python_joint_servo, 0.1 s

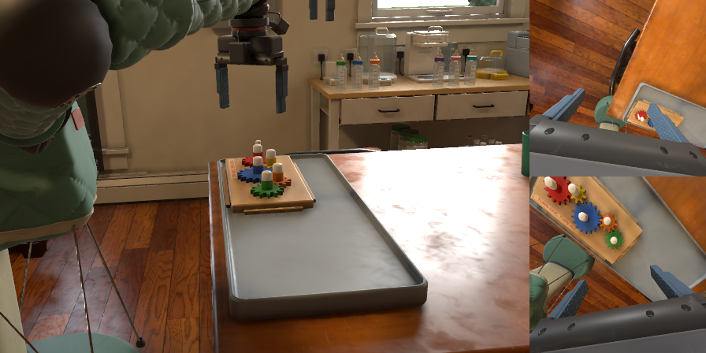R joints -30 107 54 135 116 -95 12, 484 -351 233, 0 0 -100, 71 -70 0, 110. L joints 118 31 -92 88 -67 103 -121, 786 88 367, 0 0 -100, 0 -100 0, 110. Torso joints 443. Camera 253 -1308 420, 24 92 -32, 96 -26 -3
right.servo_j([-0.519, 1.872, 0.943, 2.354, 2.029, -1.654, 0.217])
right.gripper.move(0.110)
left.servo_j([2.052, 0.538, -1.603, 1.530, -1.166, 1.794, -2.110])
left.gripper.move(0.110)
torso.move(0.443)

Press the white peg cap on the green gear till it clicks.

right.servo_j([-0.515, 1.870, 0.943, 2.353, 2.033, -1.662, 0.215])
left.servo_j([2.052, 0.539, -1.603, 1.531, -1.166, 1.794, -2.109])
